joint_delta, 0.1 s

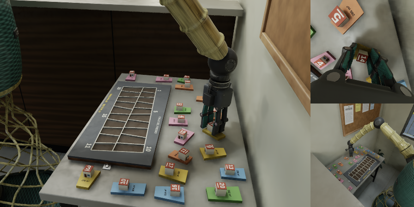R joints 121 23 8 82 -29 -42 -15, 838 -397 30, -1 0 -100, 37 -93 -1, 40. Torso joints 662. Base. Camera 457 -1090 541, 22 84 -49, 97 -24 1

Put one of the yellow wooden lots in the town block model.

R500500500499500499499460 B500500500
